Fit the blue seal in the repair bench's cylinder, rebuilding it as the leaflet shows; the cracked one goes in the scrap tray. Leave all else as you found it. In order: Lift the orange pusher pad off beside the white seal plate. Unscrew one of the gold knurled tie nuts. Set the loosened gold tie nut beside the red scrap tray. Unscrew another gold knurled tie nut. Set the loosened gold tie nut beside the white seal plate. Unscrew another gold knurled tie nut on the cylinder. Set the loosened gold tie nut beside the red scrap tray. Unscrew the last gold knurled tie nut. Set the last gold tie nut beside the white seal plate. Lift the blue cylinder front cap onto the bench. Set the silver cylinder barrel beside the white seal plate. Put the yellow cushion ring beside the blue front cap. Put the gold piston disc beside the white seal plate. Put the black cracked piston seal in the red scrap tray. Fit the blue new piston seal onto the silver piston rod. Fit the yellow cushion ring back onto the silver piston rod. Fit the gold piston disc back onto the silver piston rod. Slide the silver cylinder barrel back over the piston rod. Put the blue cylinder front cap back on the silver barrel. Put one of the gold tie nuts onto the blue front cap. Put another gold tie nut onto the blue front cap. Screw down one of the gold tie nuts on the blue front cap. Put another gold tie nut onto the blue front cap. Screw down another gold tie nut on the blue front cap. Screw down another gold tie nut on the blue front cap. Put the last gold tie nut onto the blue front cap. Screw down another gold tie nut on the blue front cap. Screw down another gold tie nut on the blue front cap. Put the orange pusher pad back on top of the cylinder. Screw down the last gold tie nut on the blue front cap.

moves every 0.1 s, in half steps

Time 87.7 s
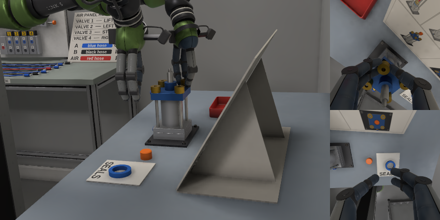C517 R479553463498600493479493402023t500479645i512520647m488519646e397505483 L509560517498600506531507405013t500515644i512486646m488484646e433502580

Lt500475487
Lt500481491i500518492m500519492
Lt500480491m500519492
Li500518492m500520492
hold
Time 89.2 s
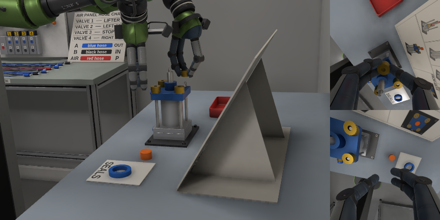C517 R481553490500600497510497401023t500479645i512520647m488519646e397506489 L510555521496600506561507421012t500515644i512486646m488485646e430503581

R544498621506458502500 L521540592500538500500
R547498601504464500500 L526564607500544500500
R540498578506472499500 L526572612500546500500
R525498547 L526572612500546500500t500483493i500515494m500517493
L524570611500546500500
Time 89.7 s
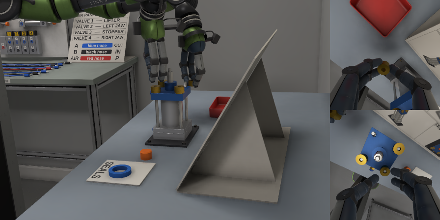C517 R489553508500600500531500405023t500479645i512520647m488519646e408502493 L516568544498600507533507406012t500515644i512486646m488485646e431505588

L524570611500548500500
L525570609500548500500
L526568607501546498500t500481491i500516493m500518492
R497500501 L526566604501544498500t500479490i500518492m500520491
L521556590500538500500t500476488i500520491m500522490
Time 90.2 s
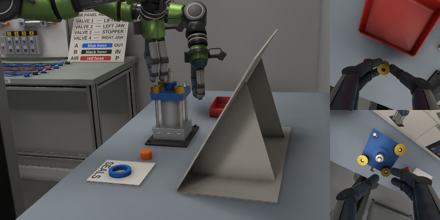C517 R489553508500600500531500405023t500479645i512520647m488519646e408502493 L522583566500600507500507400012t500515644i512487646m488485646e438503593

L517544570500530500500t500475487i500521490m500523489
L508524543500518500500
hold
Lt500478489i500519491m500521490
Lt500484493i500515494m500517493
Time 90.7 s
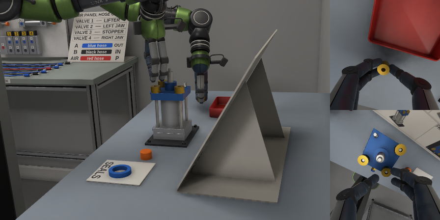C517 R489553508500600500531500405023t500479645i512520647m488519646e408502493 L523588574501600506489506401012t500515644i512487646m488485646e444500595

L498498499
hold
hold
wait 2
R497498498
L497498498
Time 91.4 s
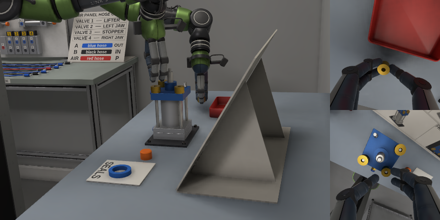C517 R489553508500600500531500405023t500479645i512520647m488519646e408502493 L524588574501600507489507401012t500515644i512486646m488485646e444500595

hold
hold
hold
R497514498500498500500 L498512499504502498500
R497530498 L499524497507502497500
R497538498 L499530497
